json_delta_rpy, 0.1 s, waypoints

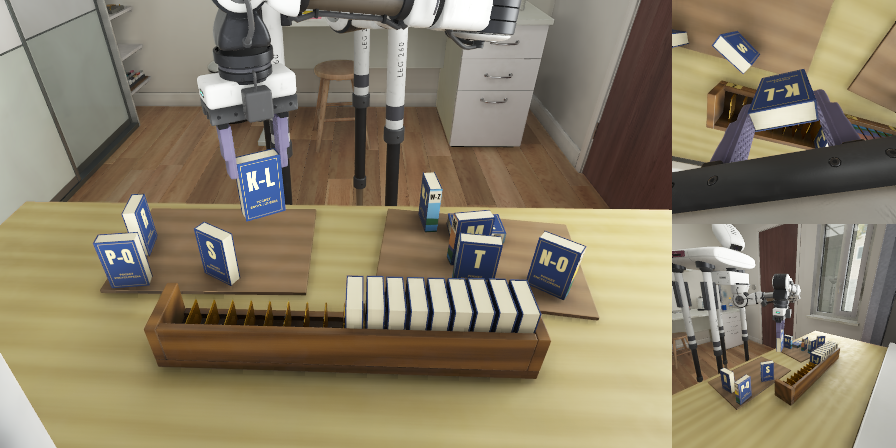R 648 -266 962, -1 -1 -100, -19 98 -1, 60. Base. Camera 1212 -307 1259, -78 21 -59, 27 96 -2

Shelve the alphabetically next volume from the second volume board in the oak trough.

{"arm": {"position": {"x": 60.8, "y": 23.6, "z": 0.6}, "rotation": {"roll": 0.2, "pitch": -0.4, "yaw": 23.9}, "grip": 0.48}, "base": {"forward": -0.3, "left": 0.0, "turn_left": 0.0}}
